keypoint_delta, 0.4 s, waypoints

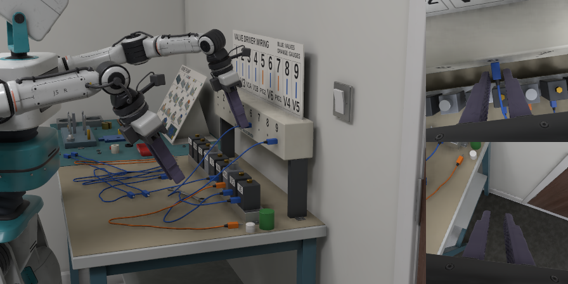R -90 406 1329, 44 86 23, 47 0 -88, 23. L 81 408 1860, 33 94 9, 28 0 -96, 23. Base. Camera 626, 0 24 97, 100 2 0

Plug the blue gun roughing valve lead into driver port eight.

R500500500499500500499499500 L429490513502499507497499505 B500500500
